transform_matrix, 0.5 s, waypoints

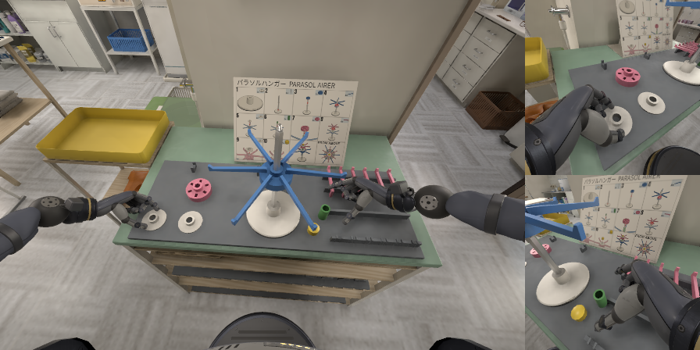R 462 -222 88, -9 64 -76, 99 14 0, 72, tips 15 -12 123, 15 106 124, 6 43 75, -10 40 66, -21 39 59. L 446 346 35, -18 -62 -76, -96 28 0, 29, tips 15 -16 124, 15 -77 126, 6 -44 74, -10 -40 67, -21 -39 60. Base. Head 0 51. Camera 126 0 628, 63 0 -78, 0 -100 0
right matrix: -0.105 0.991 -0.087 0.462 0.757 0.136 0.640 -0.222 0.645 0.002 -0.764 0.088; gripper: 0.072; thumb: 0.015 -0.012 0.123; index: 0.015 0.106 0.124; middle: 0.006 0.043 0.075; ring: -0.010 0.040 0.066; little: -0.021 0.039 0.059
left matrix: -0.210 -0.961 -0.179 0.446 -0.733 0.276 -0.621 0.346 0.647 0.000 -0.763 0.035; gripper: 0.029; thumb: 0.015 -0.016 0.124; index: 0.015 -0.077 0.126; middle: 0.006 -0.044 0.074; ring: -0.010 -0.040 0.067; little: -0.021 -0.039 0.060
base: 0.000 0.000 0.000
head: -0.001 0.889

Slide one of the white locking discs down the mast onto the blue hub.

right matrix: -0.105 0.991 -0.087 0.462 0.756 0.136 0.640 -0.222 0.646 0.002 -0.764 0.088; gripper: 0.071; index: 0.015 0.106 0.123; middle: 0.007 0.043 0.075
left matrix: -0.210 -0.961 -0.177 0.445 -0.734 0.275 -0.621 0.342 0.646 -0.001 -0.764 0.030; gripper: 0.018; thumb: 0.015 -0.023 0.124; index: 0.015 -0.066 0.126; middle: 0.007 -0.044 0.074; ring: -0.010 -0.041 0.066
